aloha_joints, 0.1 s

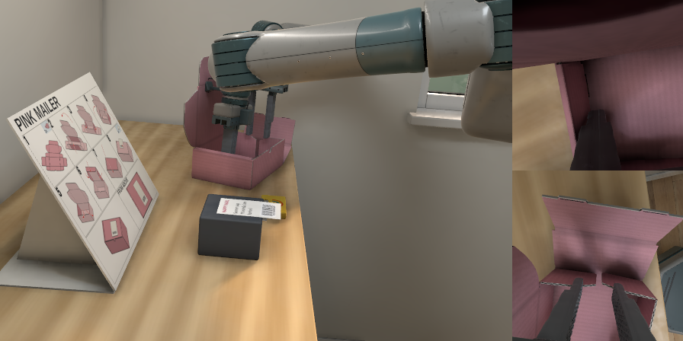R joints 73 34 -78 89 -104 92 -40, 660 -197 80, 1 1 -100, -100 -7 -1, 39. L joints 77 9 -93 76 76 -90 72, 641 18 26, -1 14 -99, 6 -99 -14, 0. Torso joints 799. Base. Camera 37 1199 475, 39 -87 -31, -90 -43 8
[1.342, 0.165, -1.619, 1.332, 1.321, -1.571, 1.249, 0.00, 1.279, 0.591, -1.356, 1.558, -1.815, 1.598, -0.702, 0.31, 0.799, 0.000, 0.000, 0.000]

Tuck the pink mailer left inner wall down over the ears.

[1.334, 0.161, -1.625, 1.316, 1.314, -1.569, 1.240, 0.00, 1.262, 0.588, -1.369, 1.543, -1.830, 1.585, -0.711, 0.32, 0.797, 0.000, 0.000, 0.000]
